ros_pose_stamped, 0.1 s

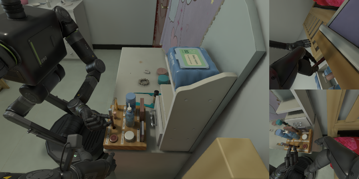R 446 -351 164, -41 67 -62, 87 7 -49, 96, tips 15 -12 123, 21 106 124, 4 106 125, -13 107 122, -28 104 102. L 434 -195 108, 94 16 31, -16 99 -1, 2, tips 15 -33 125, 16 -57 126, 7 -43 71, -10 -41 63, -22 -39 56. Base. Camera 608 -510 639, -14 69 -71, 98 20 0
right_pose: {position: {x: 0.4460, y: -0.3511, z: 0.1639}, orientation: {x: -0.677, y: -0.593, z: -0.076, w: 0.430}}
right_gripper: {position: 0.0960}
right_thumb: {thumb_x: 0.0150, thumb_y: -0.0120, thumb_z: 0.1231}
right_index: {index_x: 0.0211, index_y: 0.1056, index_z: 0.1242}
right_middle: {middle_x: 0.0040, middle_y: 0.1063, middle_z: 0.1253}
right_ring: {ring_x: -0.0125, ring_y: 0.1067, ring_z: 0.1216}
right_little: {little_x: -0.0281, little_y: 0.1044, little_z: 0.1022}
left_pose: {position: {x: 0.4339, y: -0.1950, z: 0.1077}, orientation: {x: -0.051, y: 0.584, z: 0.065, w: 0.808}}
left_gripper: {position: 0.0017}
left_thumb: {thumb_x: 0.0150, thumb_y: -0.0333, thumb_z: 0.1248}
left_index: {index_x: 0.0159, index_y: -0.0567, index_z: 0.1257}
left_middle: {middle_x: 0.0067, middle_y: -0.0432, middle_z: 0.0709}
left_ring: {ring_x: -0.0101, ring_y: -0.0409, ring_z: 0.0626}
left_little: {little_x: -0.0217, little_y: -0.0394, little_z: 0.0565}
base: {forward: 0.0000, left: 0.0000, turn_left: 0.000}

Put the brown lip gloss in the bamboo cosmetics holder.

right_pose: {position: {x: 0.4459, y: -0.3508, z: 0.1641}, orientation: {x: -0.676, y: -0.593, z: -0.076, w: 0.430}}
left_pose: {position: {x: 0.4351, y: -0.1945, z: 0.1054}, orientation: {x: -0.052, y: 0.585, z: 0.065, w: 0.807}}
left_gripper: {position: 0.0001}
left_thumb: {thumb_x: 0.0152, thumb_y: -0.0360, thumb_z: 0.1238}
left_index: {index_x: 0.0161, index_y: -0.0538, index_z: 0.1245}
left_middle: {middle_x: 0.0067, middle_y: -0.0432, middle_z: 0.0712}
left_ring: {ring_x: -0.0102, ring_y: -0.0406, ring_z: 0.0627}
left_little: {little_x: -0.0213, little_y: -0.0393, little_z: 0.0568}
base: {forward: -0.0001, left: -0.0002, turn_left: 0.000}
